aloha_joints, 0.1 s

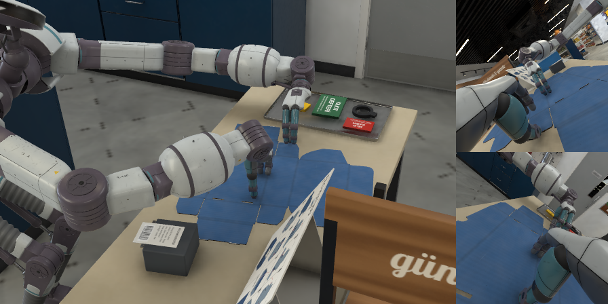R joints 117 28 -80 71 107 -66 -48, 870 -10 22, 1 1 -100, 7 100 1, 91, tips 21 2 153, 30 113 155, 6 113 154. L joints 110 32 -67 41 140 -82 -88, 934 207 37, 2 -54 -84, -3 84 -54, 35, tips 21 -27 154, 30 -83 155, 6 -84 154. Torso joints 278. Base. Camera 1119 -1366 1084, -20 80 -57, 98 21 -4
[1.923, 0.559, -1.170, 0.710, 2.440, -1.434, -1.537, 0.30, 0.021, -0.027, 0.154, 0.030, -0.083, 0.155, 0.006, -0.084, 0.154, 2.046, 0.481, -1.392, 1.244, 1.869, -1.152, -0.843, 0.76, 0.021, 0.002, 0.153, 0.030, 0.113, 0.155, 0.006, 0.113, 0.154, 0.278, 0.000, 0.000, 0.000]

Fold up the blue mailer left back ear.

[1.925, 0.548, -1.165, 0.694, 2.442, -1.442, -1.539, 0.29, 0.021, -0.029, 0.154, 0.030, -0.084, 0.155, 0.005, -0.084, 0.154, 2.027, 0.474, -1.396, 1.226, 1.873, -1.149, -0.862, 0.74, 0.022, 0.008, 0.154, 0.030, 0.113, 0.155, 0.007, 0.119, 0.155, 0.277, 0.000, 0.000, 0.000]
